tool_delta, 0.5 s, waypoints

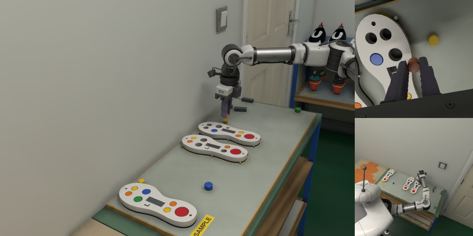R 153 536 1121, -8 100 5, 57 0 82, 18. Base. Camera 623, -2 44 90, 100 5 0

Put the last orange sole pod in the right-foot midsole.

R546463521500500497493 B500500500
